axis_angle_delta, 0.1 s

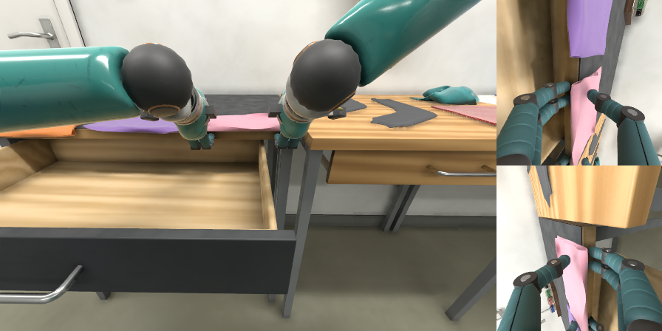R 627 -79 806, 86 2 -51, -51 -1 -86, 27, tips 0 -22 145, 12 22 147, -12 22 147. L 628 98 805, 87 0 -50, 50 0 87, 24, tips 0 20 145, 12 -21 146, -12 -20 146. Base. Head 0 29. Camera 188 0 944, 88 0 -48, 0 -100 0

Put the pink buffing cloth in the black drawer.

right position: -0.1 0.0 0.1; gripper: 1.5; thumb: 0.0 0.7 -0.2; index: 0.0 -0.6 -0.1; middle: 0.0 -0.5 -0.1
left position: -0.1 0.0 0.0; gripper: 1.9; thumb: 0.0 -0.3 0.0; index: 0.0 0.3 0.0; middle: 0.0 0.4 0.0
base: 0.0 0.0 0.0
head: -0.1 0.0
